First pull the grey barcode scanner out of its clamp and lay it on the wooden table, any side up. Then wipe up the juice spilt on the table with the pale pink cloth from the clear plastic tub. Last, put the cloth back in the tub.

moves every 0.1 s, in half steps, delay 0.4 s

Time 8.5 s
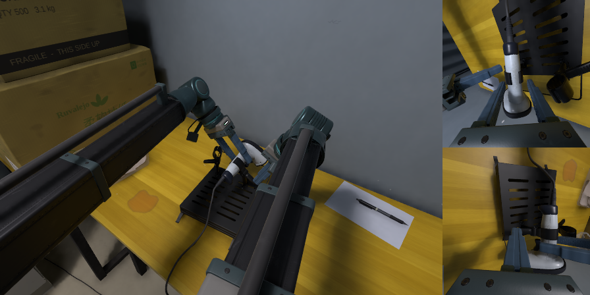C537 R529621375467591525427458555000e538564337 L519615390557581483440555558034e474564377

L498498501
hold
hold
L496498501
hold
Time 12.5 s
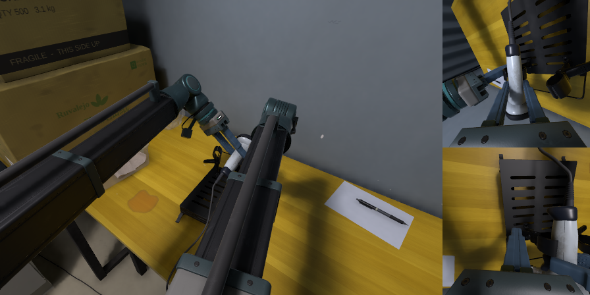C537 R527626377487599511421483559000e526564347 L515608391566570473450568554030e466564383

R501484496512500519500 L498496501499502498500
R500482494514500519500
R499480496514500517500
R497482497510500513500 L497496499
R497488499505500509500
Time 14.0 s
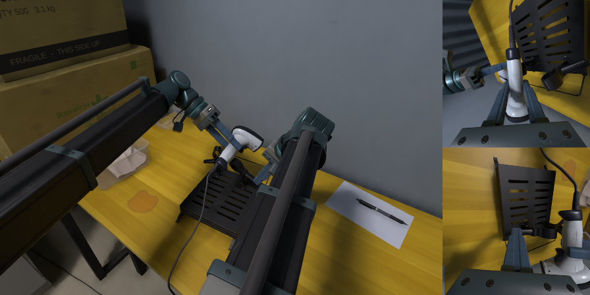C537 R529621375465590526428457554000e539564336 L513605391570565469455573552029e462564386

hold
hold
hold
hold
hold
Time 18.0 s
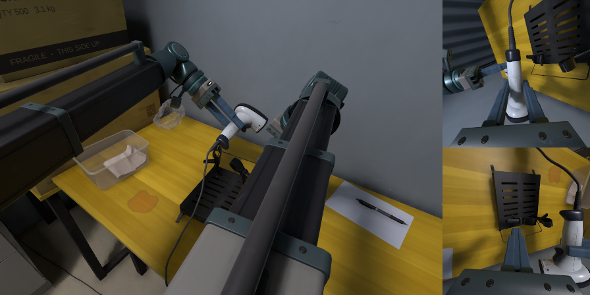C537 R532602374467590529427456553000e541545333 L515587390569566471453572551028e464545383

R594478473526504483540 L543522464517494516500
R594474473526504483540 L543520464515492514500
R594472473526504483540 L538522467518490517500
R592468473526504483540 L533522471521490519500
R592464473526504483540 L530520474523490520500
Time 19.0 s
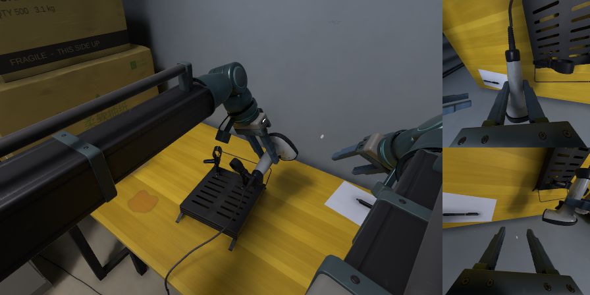C537 R585589359496570571417458537060e567545299 L537602373542590509427528562028e495545348

R515486493 L524494478523490520500
L521492481523494520500
L514490485518496517500
L509492489510498513500
L505494494504498507500
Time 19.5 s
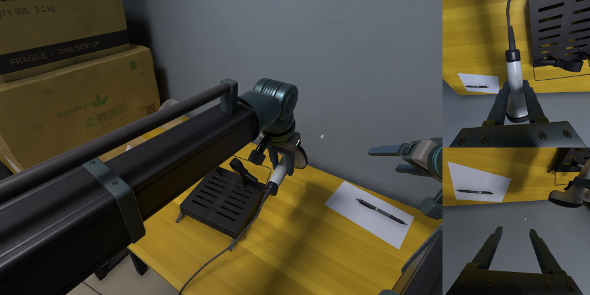C537 R596584356502562579415460534060e575545291 L544603368523592530418502557028e513545330

hold
R499496498
hold
hold
hold
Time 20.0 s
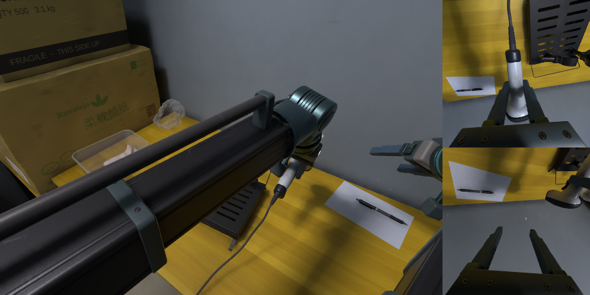C537 R596584356503562579415460534060e574545291 L547602366513591539417489554028e521545323

L497496497502502499500
hold
L497494497
hold
hold
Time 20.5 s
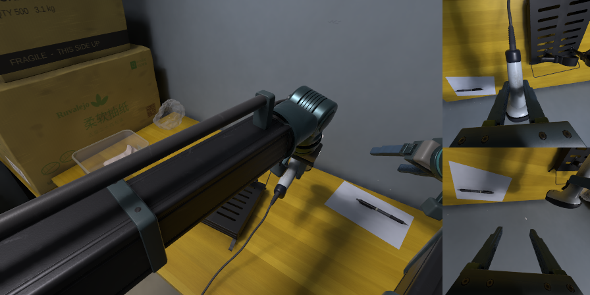C537 R596584356502562579415460534060e575545291 L547602366514591539417489555028e520545323

hold
L499496498
hold
hold
hold
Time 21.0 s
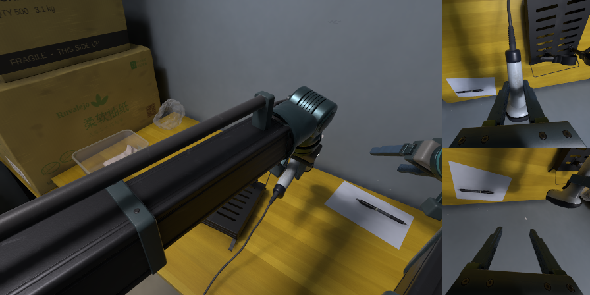C537 R596584356502562579415460534060e575545291 L546602365513591539418488556028e520545323

R497498499 L499498498
R497508499e503514501 L499508498e502514499
R499522498e503526501 L497522499e502526499
R499534498e503538501 L497534499e503538501
R499544498e503542503 L499544498e503542503
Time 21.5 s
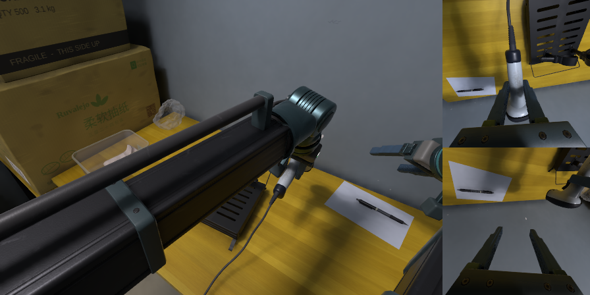C537 R596584356502562579415460534060e574545291 L547602365514591539418489555028e520545323

R497550499e502544506 L499550498e506544506
R497548499e502542506 L499550498e506542505
R499546496e503542501 L497548499e503542503
R499546496e503542501 L497548497e504542501
R499544498e503542501 L497546497e504542501
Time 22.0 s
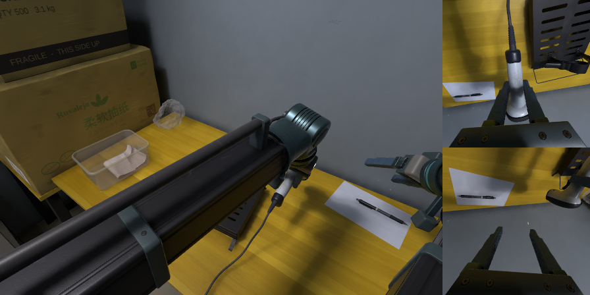C537 R596596356502563578415461534060e575555292 L547614366514591538417490555028e520555323

R497546499e503542503 L499550498e507542502
R497544499e503542501 L499548498e505542503
R497542499e503542501 L499546498e502542499
R499542498e502542499 L497546499e500542500
R499538498e503542497 L497540499e499542498
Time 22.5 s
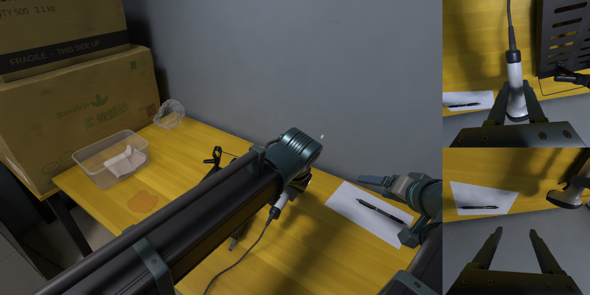C537 R596608356503563578415461534060e575568292 L547626365513592538418489556028e521568323

R499526498e501538496 L499530498e498538492
R499512498e501520497 L499512498503498497500e500520494
hold
R497494499
hold
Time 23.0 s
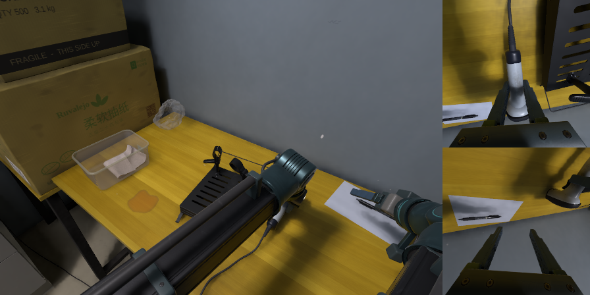C537 R596619356502562579415460534060e575580291 L546637365513591539418488556028e520580323

hold
hold
hold
hold
L499496498500500500530
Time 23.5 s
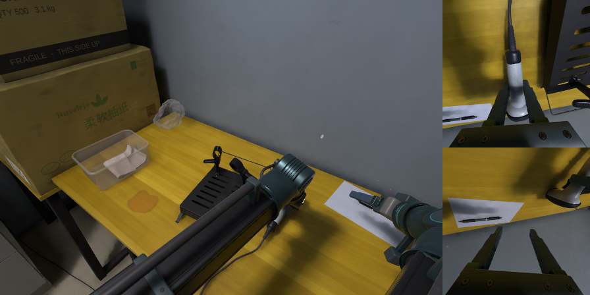C537 R596619356502562579415460534060e575580291 L546638365514591539417489555028e520580323

hold
hold
hold
hold
hold
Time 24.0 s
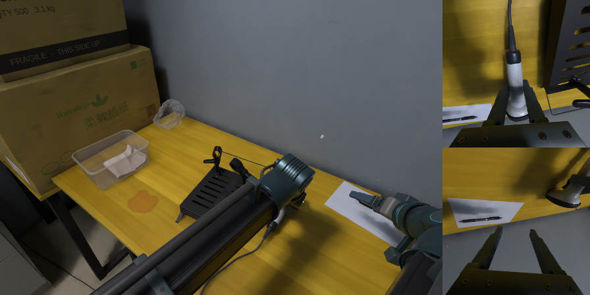C537 R596619356502562579415460534060e575580291 L547638365514591539417489555028e520580323

hold
hold
hold
hold
hold
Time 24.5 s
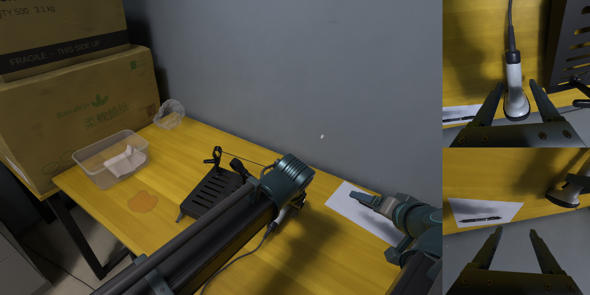C537 R596619356502562579415460534060e575580291 L547638365514591539417489555058e520580323

hold
hold
hold
hold
R497488499e502492499 L499488498e502492499
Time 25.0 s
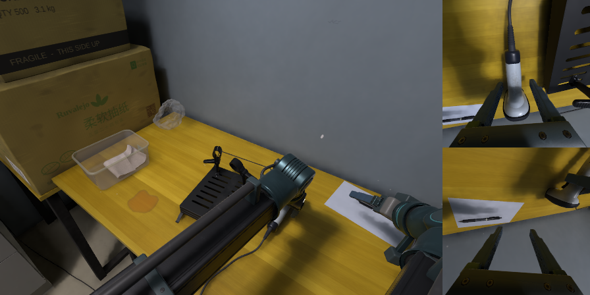C537 R596619356502562579415460534060e575580291 L547638365514591539417489555058e520580323

R497476499e502480499 L499476498e502480499
R499462498e502466499 L499462498e502466499
R499450498e501460497 L497450499e499460498
R499442498e501456496 L497442499e498456494
R497440499e501456496 L499440498e498456494
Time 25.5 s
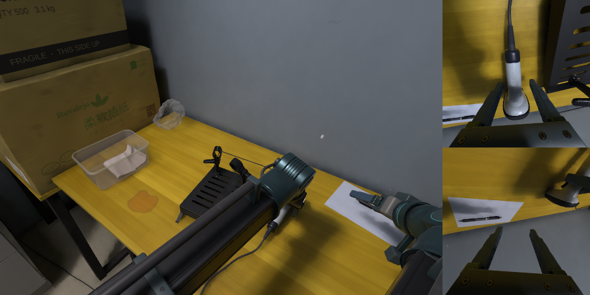C537 R596617356502562579415460534060e575578291 L547636365514591539417489555058e520578323

R497442499e501458496 L499442498e501458496
R499444498e501458497 L499442498e501458497
R499448498e502458499 L499444498e502458499
R497448499e502458499 L497444499e500458500
R497446499e502458499 L497444499e500458500
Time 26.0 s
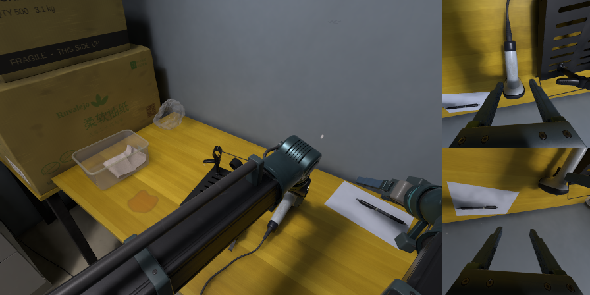C537 R596603356502560580415460533060e574566291 L547622365514590541417488555058e520566322

R497448499e502458499 L497444499e500458500
R499446498e502458499 L499444498e502458499
R499446498e502458499 L499444498e502458499
R499452498e503458501 L499448498e503458501
R497462499e502460506 L497460499e504460507
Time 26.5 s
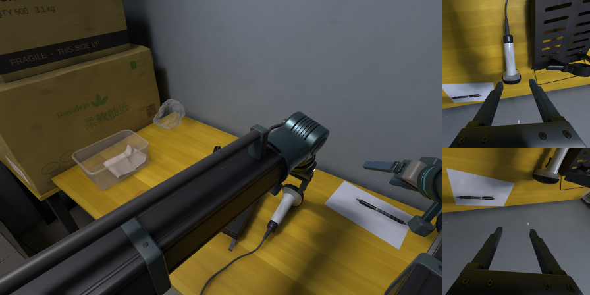C537 R596592356503560580415460533060e574554291 L547610365514590541417488555058e520554322

R497478499e501478504 L498476501e502478506
hold
hold
hold
hold
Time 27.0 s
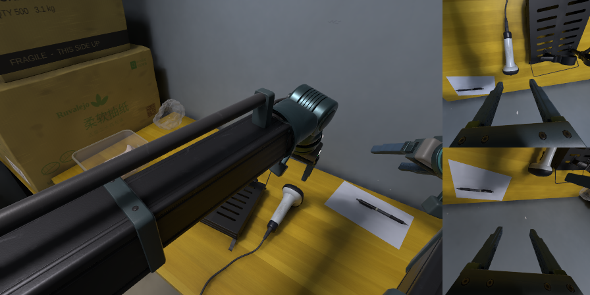C537 R596582356503562579415460534060e575543291 L547600366514591539417489555058e520543323

L484496503500500500518
L466496511
L439496521499502498500
L420496531497502499500
R497494499 L408498535497502499500
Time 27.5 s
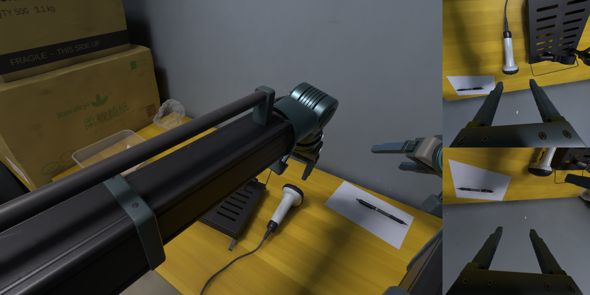C537 R597582356502562579415460534060e575543291 L546601366514591539417489555058e519543323

L402498537497504499500
L401498537497504499500
L402498537497502499500
L402498537497502499500
L401498539497502499500
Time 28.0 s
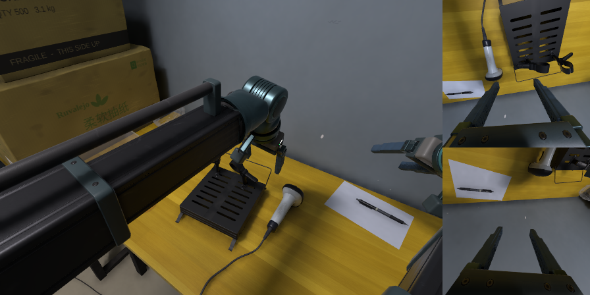C537 R596582356502561579415460534060e575543291 L521601376516592537419491558076e499543331

L401498539497504499500
L402498537
L402498537498502501500
L401498537497502499500
L401498537497502499500
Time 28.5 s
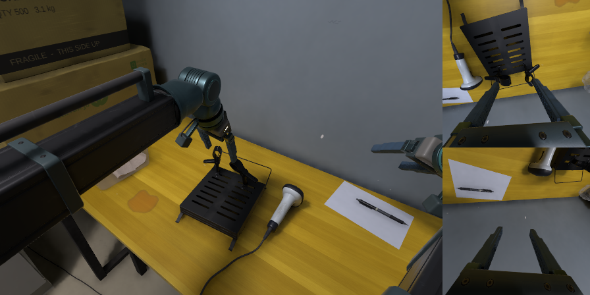C537 R596582356502561579415460534060e575543291 L494601387518592534420493560076e474543342

L401498537497504499500
L403498539
L401498539498502501500
L402498537497502499500
L402496537497502499500
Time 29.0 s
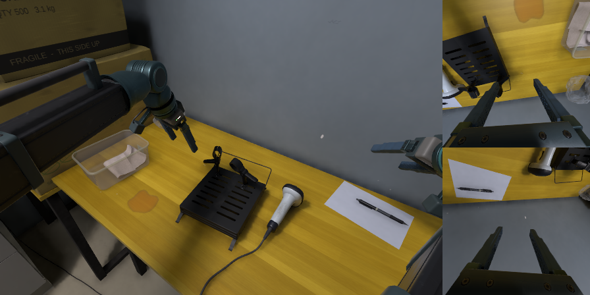C537 R596582356502561579415460534060e575543291 L469602397520593532422495562076e449543353

L401498537497504499500
L401498537
L402498537500502500500
L404498536497502499500
L406498535497502499500
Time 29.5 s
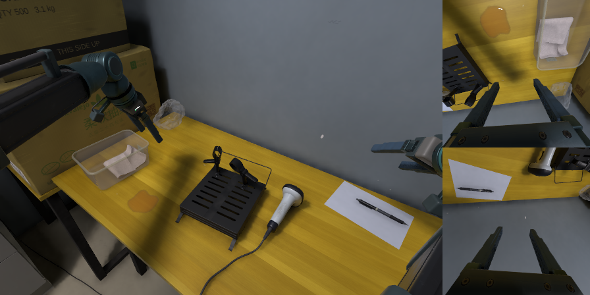C537 R596582356502562579415460534060e575543291 L439602409521593528424498565076e425543365

L412498534500502500500
L436498522500502500500
L458498513
L479498507500500500500
hold
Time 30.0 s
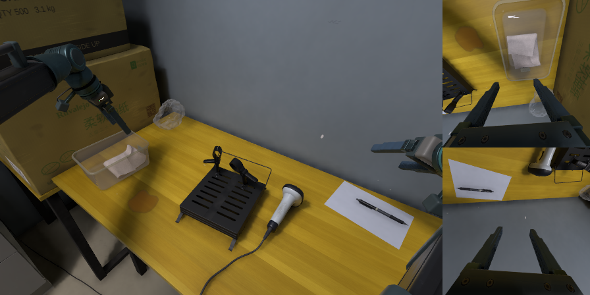C537 R596582356502562579415460534060e575543291 L416602419522594527425499566076e402543377

hold
hold
R499500496 L499500498
R499508496e500512500 L499508498e498512501
R497520499e500524500 L497520499e498524501
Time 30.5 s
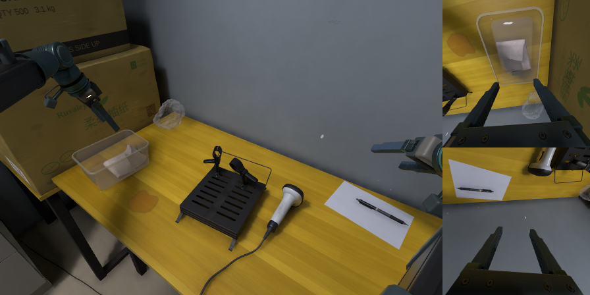C537 R596582356502562579415460534060e575543291 L411602421523594526425500566076e397543379

R497532499e501534502 L497532499e499534503
R499542498e501540504 L499544498e501540504
R499552498e502544506 L499552496e504544507
R499550498e502544506 L499552498e502544506
R497546499e501542502 L499550498e501542504
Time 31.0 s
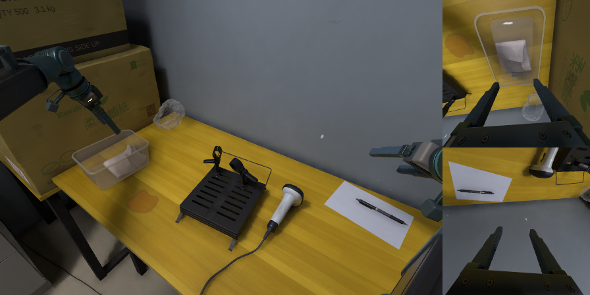C537 R596587356502562579415460534060e575548291 L411607421523594526425500566076e397548379

R497546497e501542502 L499552498e501542504
R499546496e501542502 L499550498e499542503
R499544498e502542499 L497548499e498542501
R499544498e501542502 L497548497e498542501
R499544498e501542502 L499550496e499542503
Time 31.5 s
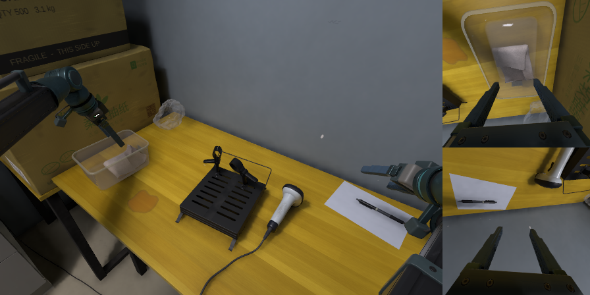C537 R596602356502563578415461534060e575561292 L411621421521594525425500566076e398561380

R499544498e500542500 L499548498e501542502
R497546499e501542502 L499550498e501542504
R497546497e501542502 L497550499e499542504
R499542496e500542500 L499546498e499542503
R499532498e501542496 L499536498e495542497
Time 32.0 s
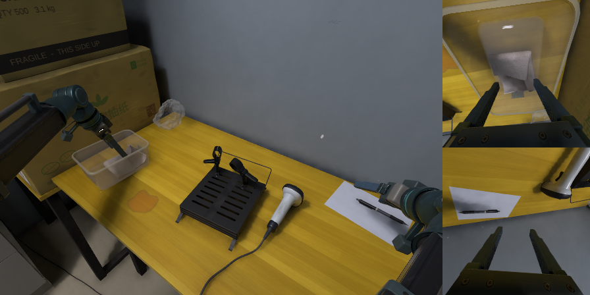C537 R596613356502563578415461534060e575573292 L411633421522594525425500566076e398573380

R499520498e501530497 L497524499e495530497
hold
L499496498
hold
hold
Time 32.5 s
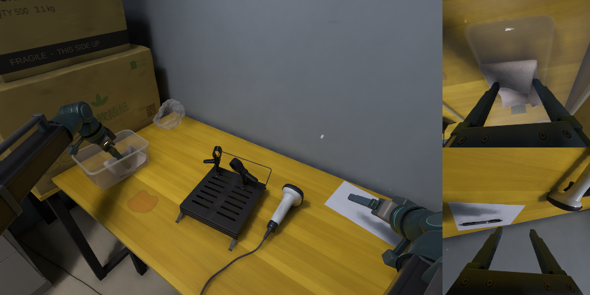C537 R596624356503562579415460534060e575584291 L411644421523594526425500566076e397584379

hold
L499496498500500500490
L499496498500500500490
L499496498500500500490
hold
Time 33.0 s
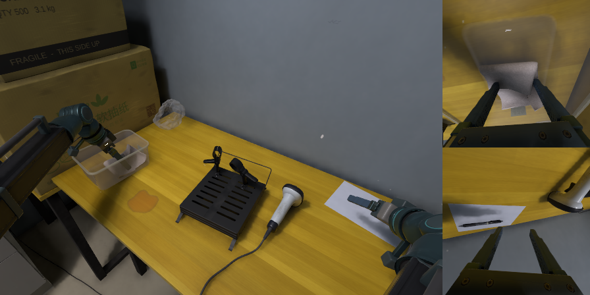C537 R596623356503562579415460534060e575584291 L411643421523594526425500566076e397584379

L499496498500500500490
L499496498500500500490
hold
hold
L499496498500500500490
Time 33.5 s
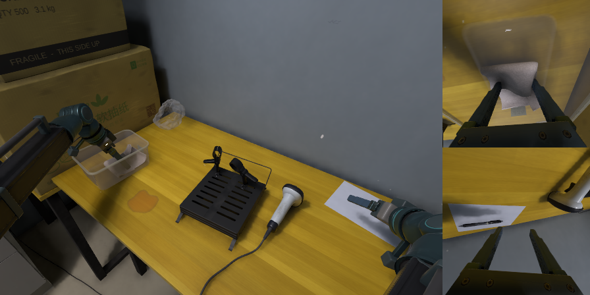C537 R596623356503562579415460534060e575584291 L411643421523594526425500566056e397584379

L499496498500500500490
L497496499500500500490
hold
L499496498500500500493
hold
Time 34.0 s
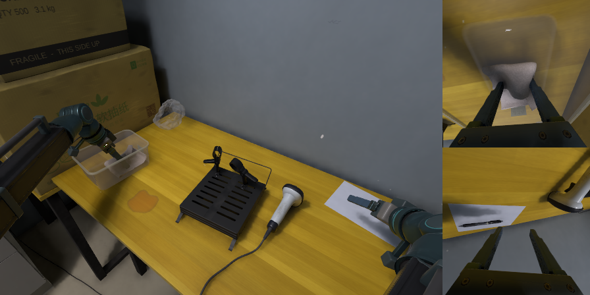C537 R596623356503562579415460534060e575584291 L411643421523594526425500566056e397584379

hold
hold
L499496498500500500490
L499496498500500500490
L497496499500500500490
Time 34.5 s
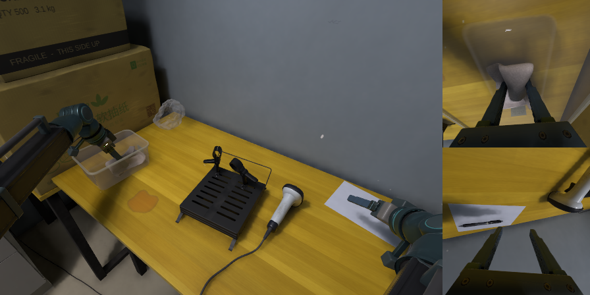C537 R596623356503562579415460534060e575584291 L411643421523594526425500566039e397584379

L497496499500500500490
hold
hold
L499496498500500500490
L499496498500500500490
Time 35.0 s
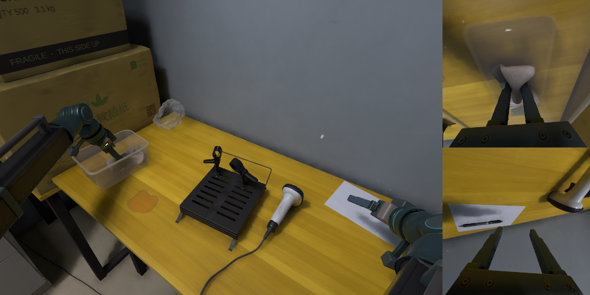C537 R596623356503562579415460534060e575584291 L411643421523594526425500566020e397584379

L499496498500500500490
hold
L497498499500500500494
hold
hold
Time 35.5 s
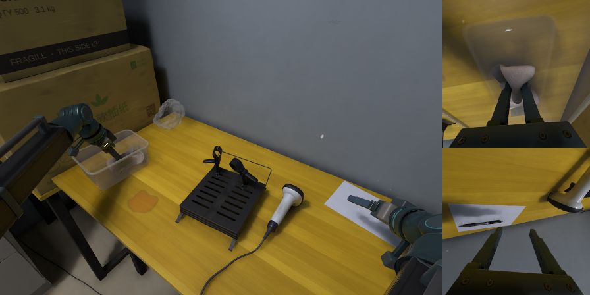C537 R596623356503562579415460534060e575584291 L411643421523594526425500566012e397584379

hold
hold
hold
L499498498500500500495
hold
